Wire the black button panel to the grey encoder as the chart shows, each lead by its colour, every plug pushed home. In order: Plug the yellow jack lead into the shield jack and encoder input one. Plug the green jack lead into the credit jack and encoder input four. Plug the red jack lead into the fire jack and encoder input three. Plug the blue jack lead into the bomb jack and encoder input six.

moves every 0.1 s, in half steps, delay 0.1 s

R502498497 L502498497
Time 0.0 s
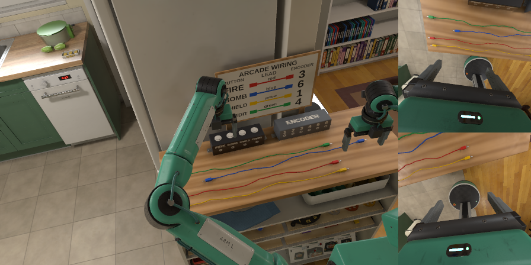C545 R609715424501600500599499511110e700673406 L489701434500600499599500511110e458664348

B504502502
B514508506
R499500502 B527516511
B537522516
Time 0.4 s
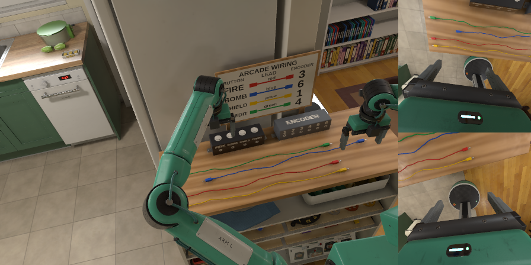C545 R605714428500600500599500513110e694673413 L485700436499600500599501512110e454664351

B541524518
B540524517
B532519514
B521513509
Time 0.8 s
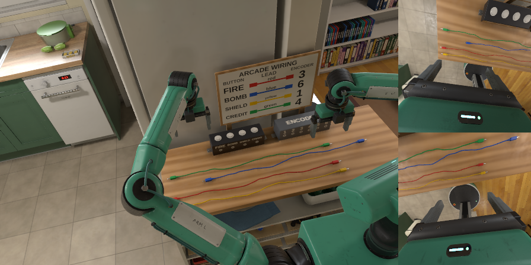C545 R584715445502600499598499517110e676673432 L464702447501600499598500517110e439664358

hold
hold
hold
hold
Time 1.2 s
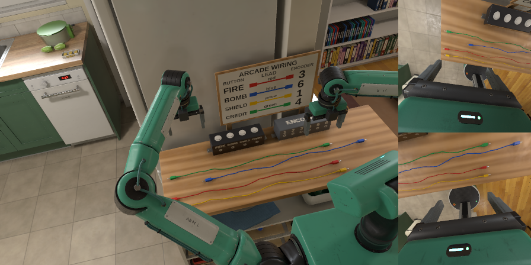C545 R584714445501600500598499518110e675672435 L463700446500600500598500518110e438664359

hold
hold
hold
hold
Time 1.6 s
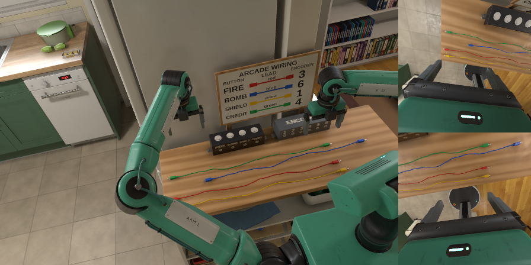C545 R582715446501600499598499518110e674673435 L462701448500600499598500518110e438664360

hold
hold
R506506499499506502460 L498508496500494500460
R510516500499512502460 L495518489500488500460
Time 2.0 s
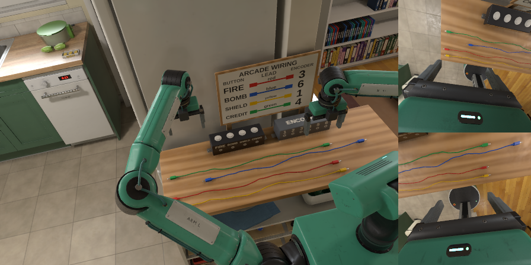C545 R583715446501600499599500516104e675673435 L462702447500600499598500519096e437664359

R518528498502522501460 L491534481500478500460
R526542499502532501460 L487550473500468500460
R533554502500542500465 L482568467500458500472
R538564502500548500500 L480578463500450500500
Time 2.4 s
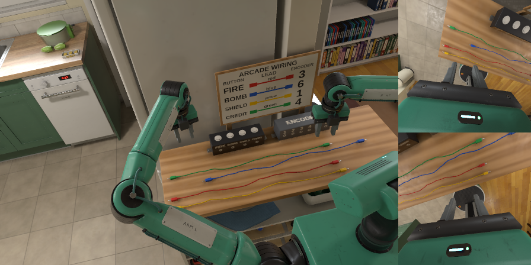C545 R588724446500600500600500494032e680677434 L459712442500600499591500541032e432670354

R540568502500552500500e539522491 L476584461500448500500
R542568500499554502500e538522488 L476584461500448500500e468554465
R543568501500554500500e537526490 L476584461500446500500e467566467
R542570503500554500500e533528492 L475584460500446500500e470568466
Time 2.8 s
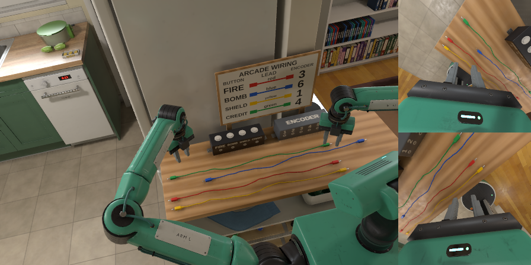C545 R597739447500600500589500455032e689682432 L453731434500600499568500574032e425682345

R539568503500552500500 L476582461500448500500e476560465
R540568502500552500500 L476584461500448500500e478562465
R542568500500552500500 L476586458502448501500
R540568502500552500500 L476584458502448501500
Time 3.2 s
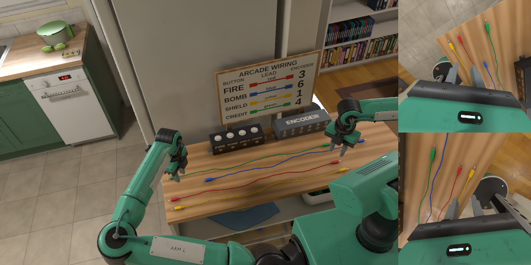C545 R605755448500600499565500424032e696688429 L448750426500600500534500594032e420695336

R542566503500552500500 L476582461500448500500e490552466
R540564502502552501500 L477580464500448500500e493544468
R536560501502546501500 L480574466500454500500
R530548502500538500500 L484558471500462500500
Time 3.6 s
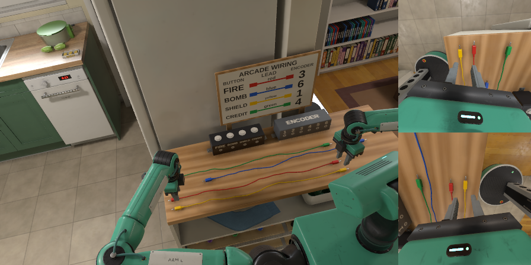C545 R613769448500600500532500405032e702695427 L443768418500600500497500600032e418705328

R522534501500526500500 L489540477500474500500
R514520500500516500500 L493526485500484500500
R507508497
R504502498500502500500 L500502497499498502500
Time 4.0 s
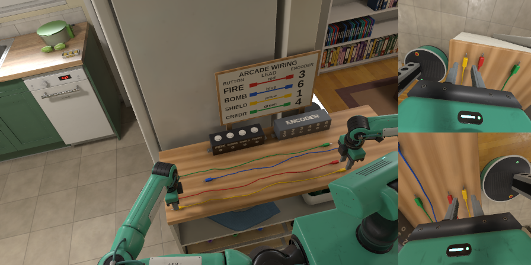C545 R616774448500600500519500402032e704698426 L441774415501600500483500599032e418708325

L501498498
hold
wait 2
L502496497
R502498497 L502494497
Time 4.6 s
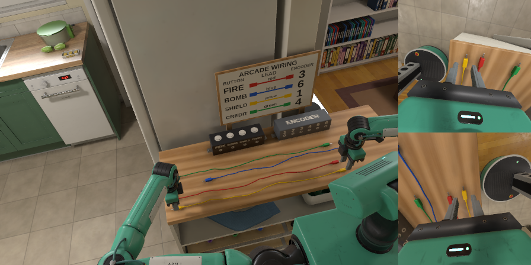C545 R616774448500600500519500402032e704698425 L441774415500600499483501599032e418708326

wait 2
R501498498
hold
R501502498 L503504500
R497512498 L506512499500498500500
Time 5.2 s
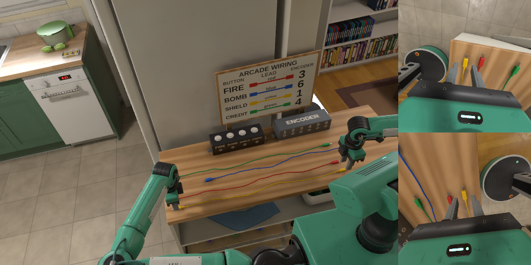C545 R616774448500600500519500402032e704698425 L441774415500600499483501599032e418708326

R495526497e487504511 L506524499
R497540498 L504538501502498501500
R498540499 L504542501
R500532497 L506530499500498500500
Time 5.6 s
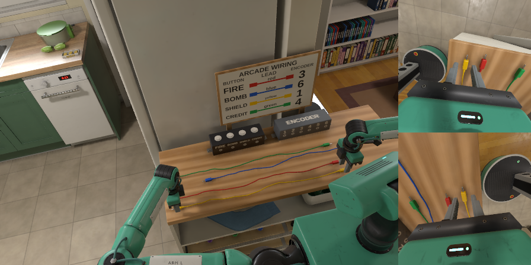C545 R615781448500600499519500402032e702700428 L441781415500600500481500598032e418708327

R501520498 L504518498
R503510500 L501510498e498512503
R501506498 L501508498e499512504
Le499506502
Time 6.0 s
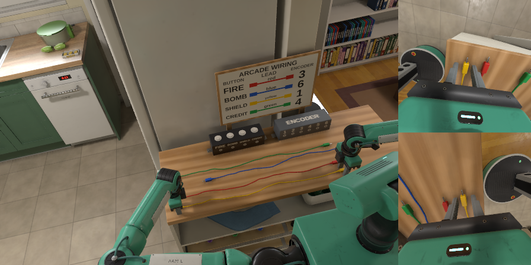C545 R615784448500600500519500402031e702701428 L442784415500600500481500598032e418710328

L501510498
hold
hold
R501506498500500500469 L502506497500500500468
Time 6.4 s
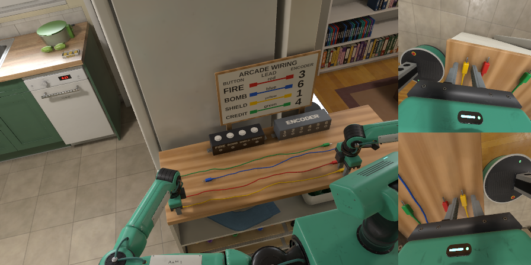C545 R615784448500600500519500402031e702701428 L442784415500600500481500598032e418710328

R501504498 L502504497
hold
L501504498
R502504501
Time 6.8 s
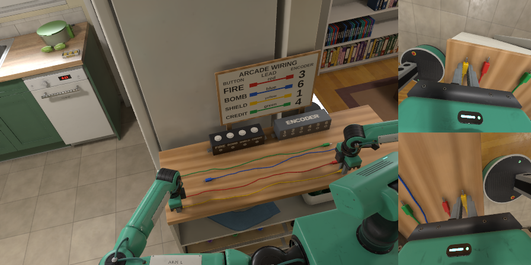C545 R615784448500600499519499402012e702701428 L442784415500600500481500598012e418710328

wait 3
R498492503502496501500 L508492503500504500500
R493478507502490501500 L516476509500510500500
R482452512500480500500 L532450520500522500500
R472436515500470500500 L551434532500530500500e503470544
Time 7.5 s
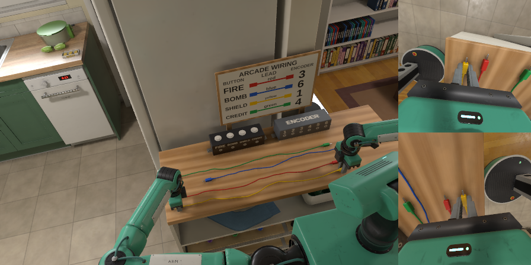C545 R614781449500600500524500403012e701699429 L444781417500600500486501599012e418709330

R457442526500458500500 L576442549500540500500e508458575
R446460535500450500500 L597460567500550500500e518456606
R438478542500448500500 L606482576500552500500e525462616
R437492543500448500500 L612494577500554500500e535468623
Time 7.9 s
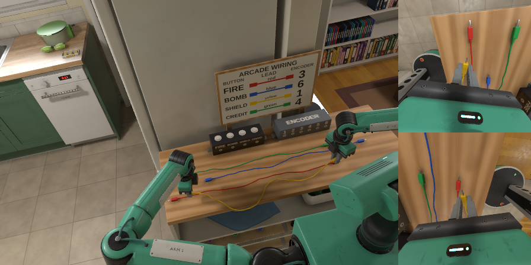C545 R603771456500600500554500416012e690695435 L461770429500600499519501598012e422700350

R437496541502448501500 L610498573500552500500e543476622
R437498541502446501500 L610496573501552498500e551482618
R437498541502446501500 L611496575503552500500e560488616
R437498541502448501500 L611498575503552500500e567492612
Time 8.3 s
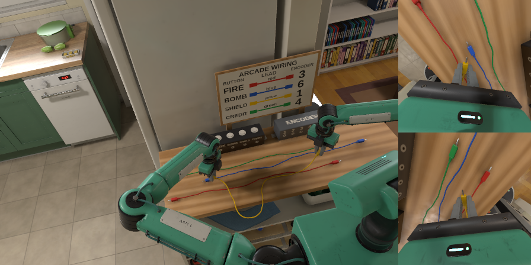C545 R589770466500600499583499444012e675696442 L484770445500600499555501583012e432695375

R434498541502446501500 L611498575501552498500e576498611
R435500542502446501500 L609498575501552498500e582498603
R440504543502448501500 L606502576500552500500
R449512544502450501500 L597506574502552501500
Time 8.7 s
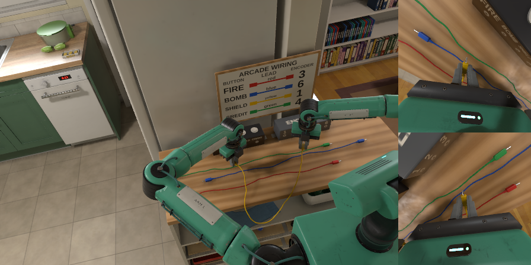C545 R575770475500600499598500481012e660698447 L508770462500600499583500555012e450695397

R462524546502454501500 L566520569503550500500
R476532544502460501500 L529534560503542500500
R486530534502472501500 L504534542501530498500
R495520521503484500500 L495524524500518500500
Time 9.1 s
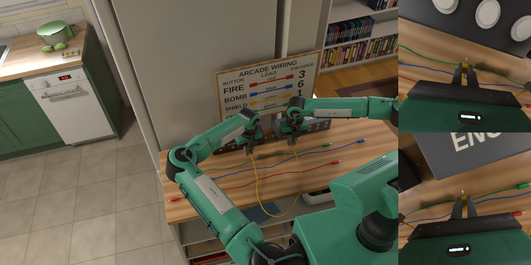C545 R567776485500600499599500513012e651704449 L520776476500600499597500524012e461701408

R500508507501492498500 L496510509502508501500
hold
hold
L498498499500500500500
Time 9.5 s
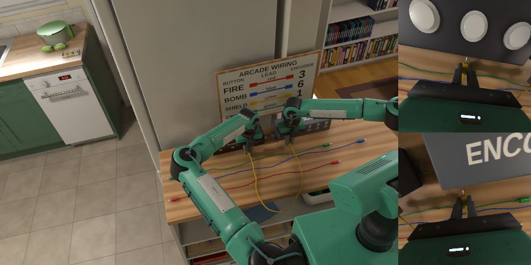C545 R567778487500600500598500518012e650705449 L520778479500600500598500518012e462702409

hold
R499498502 L498498499
R495498504 L496496502
R494498505 L497496505
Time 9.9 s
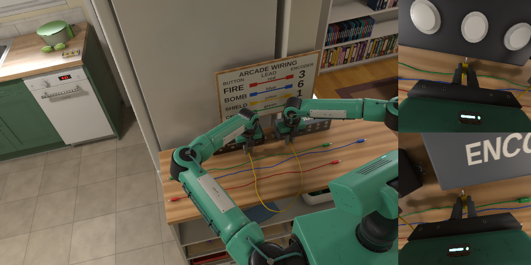C545 R566778488500600500598500518012e649705449 L519778479500600500598500518012e462702409

R495498507 L498496506
R499498509 L498498506
R500498507502500501500 L500498507
R499498509 L500498507
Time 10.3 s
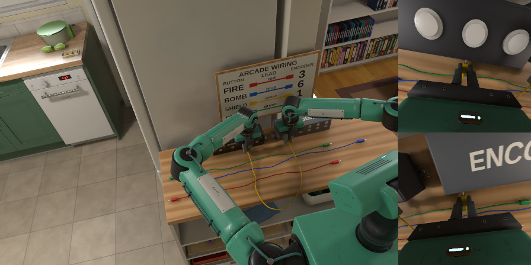C545 R565778490500600500598500518012e648706449 L519778481500600500598500518012e463702409

R499498509 L500498507
R499498509 L499498509
R499498509 L499498509
R500498510 L500498507
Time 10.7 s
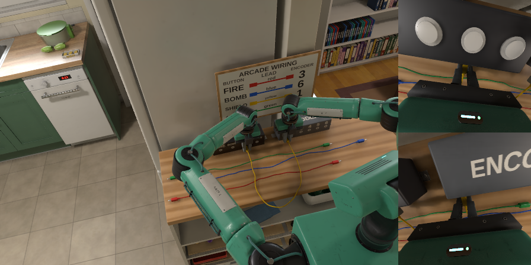C545 R565778492500600500598500518012e647706449 L518778483500600499598500518012e464703410

R501500513 L499498509
R500500514 L498498513
R500500514 L497498515
R501500516 L498498513
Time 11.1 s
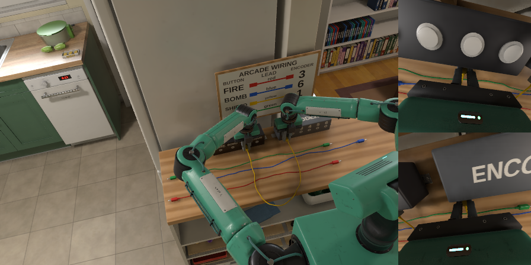C545 R564778494500600499598500518012e645707450 L518778484500600499598500518012e465703411

R499500519 L498498516
R500500520 L497498518
R500500517 L497498518
R501500513 L500498510
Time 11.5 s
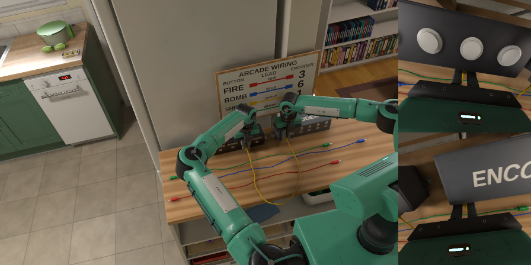C545 R564778495500600499598500518012e643707450 L518778486500600498598500518012e467704412

R501500508 L501498506
R502500504 L502498501
R503500500e503494500 L502498497
R504500498e503496500 L502498494
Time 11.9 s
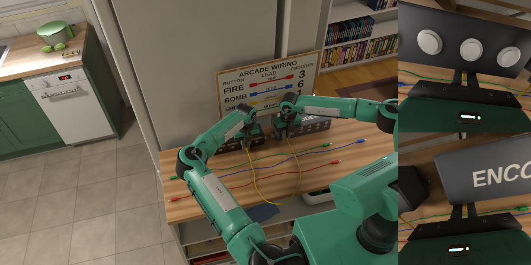C545 R564778495500600500598500518012e644707450 L518778486500600499598500518012e466703411

R504500498e500500500 L502498494
R504500498500500500500e494502501
R503500502 L501498498
hold
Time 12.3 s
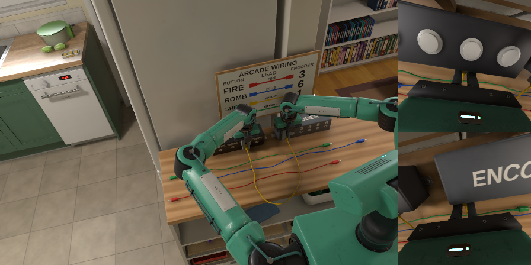C545 R564778495500600500598500519012e645706450 L518778486500600500598500518012e465703411

hold
R503498500
R503498500500500500520 L501498498500500500520
hold
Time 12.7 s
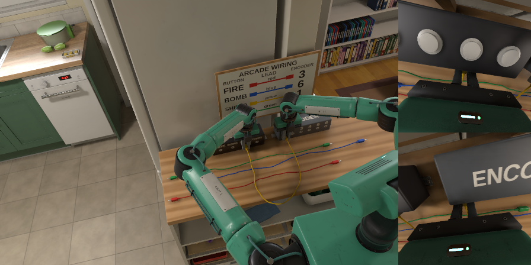C545 R564778495500600500598500519013e645706450 L518778486500600500598500518020e465703411

hold
R501498496
R501496496 L502496497
R503486492500504500500 L501486491500498500500
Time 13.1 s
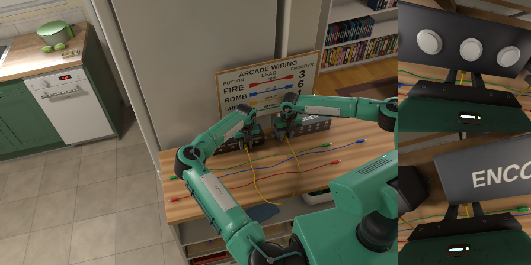C545 R564778495500600500598500519032e645706450 L518778486500600500598500518032e465703411

R506474485500508500500 L502474484500494500500
R513456472500516500500 L499454470500486500500
R521444463500526500500 L489438457500478500500e473460473
R536452467500540500500 L453448452500466500500
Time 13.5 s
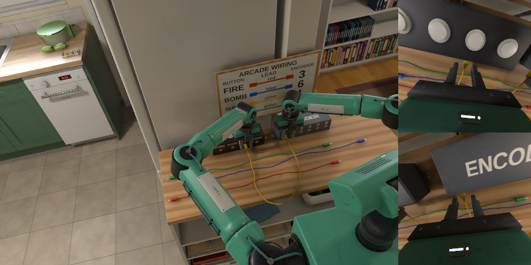C545 R567770490500600500600500507032e650701449 L517769480500600500596500528032e461697407

R548470478500550500500 L417470455500454500500
R553488488500554500500 L394490463500446500500
R553498494500554500500 L386498467500446500500
R555502495498554499500 L387498466500446500500e444500440
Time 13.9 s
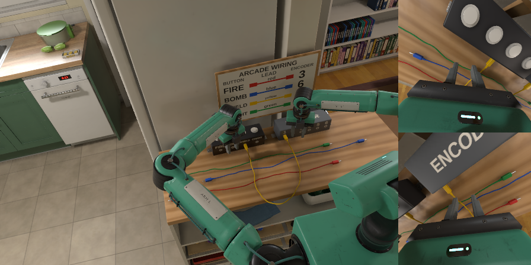C545 R577766487500600501595500468032e661697446 L496766472500600500579500561032e446695394

R558502495497556500500 L388498464500446500500e448500438
R559504493499556502500 L387498466500446500500e455506443
R558506495500554500500e541494487 L387502466500448500500e459508444
R555508495500554500500 L388508467500448500500
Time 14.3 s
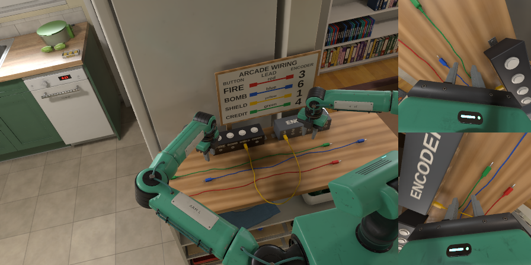C545 R590768486500600500574500432032e672696443 L471766465500600500549500587032e435695380

R555512495500554500500 L387512466500446500500
R558516495498556499500 L387516466499446502500
R556516493498554499500 L391518467499448502500
R551516494500548500500 L404520469500454500500e483510466
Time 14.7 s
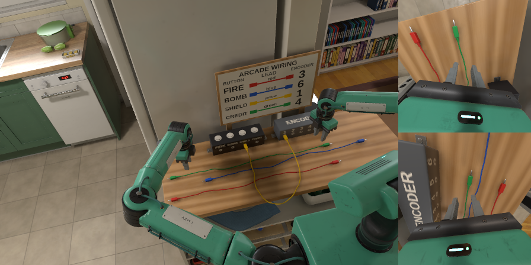C545 R602771485500600500540500408032e681696440 L446770458500600500510500599032e428699368

R542514496500540500500 L421518473500462500500
R530510497500528500500 L444510482502472501500
R520508497500516500500e508498496 L468506490500484500500
R511504498500508500500 L485502494499492502500
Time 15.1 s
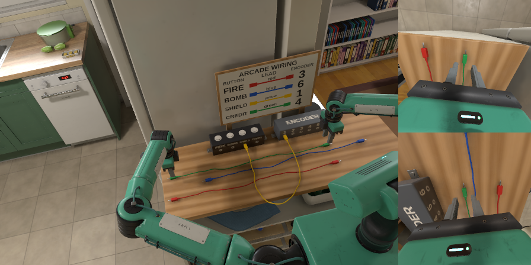C545 R608774485500600500518500402032e686697437 L433773454501600500488500599032e426700363

hold
hold
hold
R497506498500500500489 L506506499500498500500
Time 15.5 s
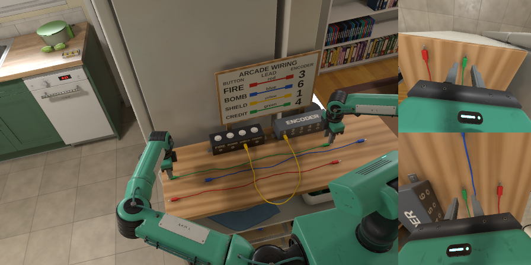C545 R608774485500600500517500401032e687697437 L433773454500600500487500599032e426700363

R495518497500502500500 L507516500500496500500
R497532498 L507532500500496500500
R500542497 L507540500502496501500
R501538498 L506536499
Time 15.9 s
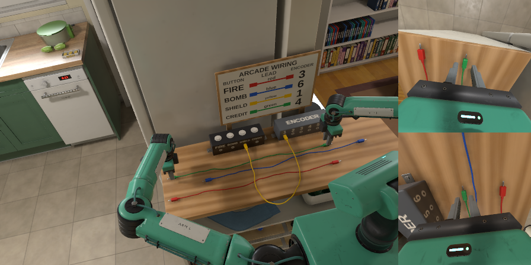C545 R607780485500600500516500401021e685700438 L434780455500600500484500599032e426703364

R501526498 L504524498500498500500
R502514497 L502512497
R502506497 L501506498
L501500498
